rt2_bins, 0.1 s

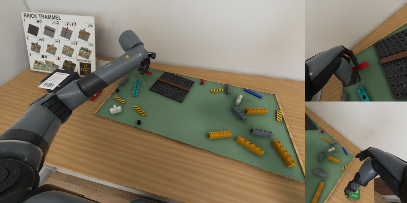R 482 -402 211, 0 0 -100, 100 0 0, 96, tips 17 -13 122, 29 106 123, 6 107 125, -18 107 121. L 699 206 45, 0 1 -100, -100 -1 0, 3, tips 17 -31 108, 25 -57 109, 6 -44 71, -13 -41 63. Base. Camera 127 19 455, 66 16 -73, 24 -97 0

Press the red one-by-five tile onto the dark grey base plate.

0 128 128 128 128 128 128 0 128 128 128 128 128 128 128 128 128 128 128 128 123 120 128 128 129 104 254 128 128 128 128 128 128 128 128 128 128 128 128 128 128 128
